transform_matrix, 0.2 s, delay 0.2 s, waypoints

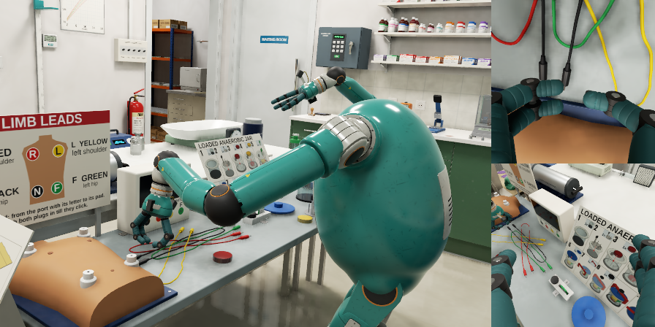R 388 -236 418, 70 51 -50, 59 -81 0, 126, tips 0 -75 146, 12 74 147, -12 74 147. L 498 378 54, 8 22 -97, -100 4 -7, 19, tips 0 19 129, 12 -17 130, -12 -17 130. Base. Camera -239 1319 558, 43 -88 -21, -89 -45 6
right matrix: 0.407 0.588 0.699 0.388 0.293 -0.809 0.509 -0.236 0.865 -0.002 -0.501 0.418; gripper: 0.126; thumb: 0.000 -0.075 0.146; index: 0.012 0.074 0.147; middle: -0.012 0.074 0.147
left matrix: -0.029 -0.997 0.075 0.498 -0.974 0.045 0.221 0.378 -0.224 -0.067 -0.972 0.054; gripper: 0.019; thumb: 0.000 0.019 0.129; index: 0.012 -0.017 0.130; middle: -0.012 -0.017 0.130
base: 0.000 0.000 0.000

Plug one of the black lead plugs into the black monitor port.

right matrix: 0.403 0.593 0.697 0.388 0.291 -0.805 0.517 -0.236 0.868 -0.005 -0.497 0.417
left matrix: -0.127 -0.985 0.114 0.504 -0.968 0.149 0.204 0.381 -0.218 -0.085 -0.972 0.038; thumb: 0.000 0.018 0.129
